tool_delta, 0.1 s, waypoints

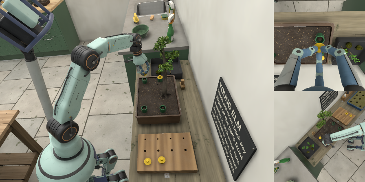R -43 738 977, 15 99 -1, 54 -7 84, 7, tips 0 -13 146, 10 6 145, -9 5 145. Base. Camera 911, -8 68 73, 99 12 0

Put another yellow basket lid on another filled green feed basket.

R502503501499500500493t500511494i492491494m509491494 B500500500
